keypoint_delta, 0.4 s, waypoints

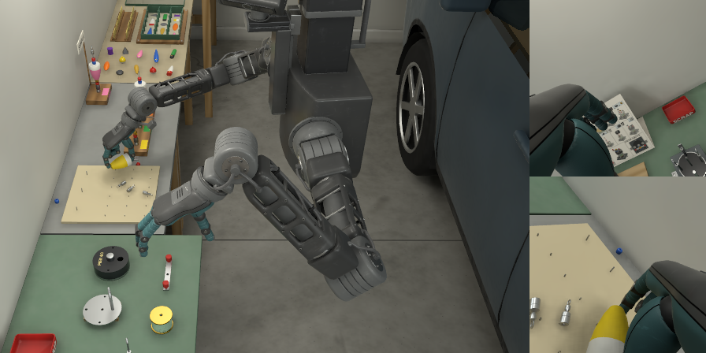R -427 1324 1602, 0 100 1, -88 1 -47, 41, tips 15 8 125, 15 83 125, 7 45 64, -10 42 57. L -129 837 799, 0 100 0, 99 0 15, 96, tips 15 12 123, 21 -106 124, 4 -106 125, -13 -107 122. Base. Camera 1389, 2 65 76, 100 -4 0

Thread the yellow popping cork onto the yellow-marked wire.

R501531488484501497516501501t500507500i500493500m500500500r500499501 L500500500501501501501501501 B500500500
